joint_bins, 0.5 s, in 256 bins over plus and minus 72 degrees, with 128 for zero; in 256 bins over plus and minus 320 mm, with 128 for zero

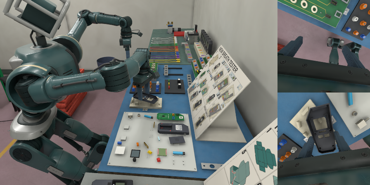R joints 101 13 -99 88 -79 84 -70, 457 0 59, 0 0 -100, -60 -80 0, 55. L joints -26 117 34 112 114 -86 35, 388 343 146, 0 0 -100, 0 -100 0, 110. Torso joints 269. Base. Camera 403 -881 567, 3 87 -49, 100 -6 -5

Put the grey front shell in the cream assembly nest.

125 123 128 123 126 128 86 123 128 128 128 128 128 128 128 255 128 128 128 128
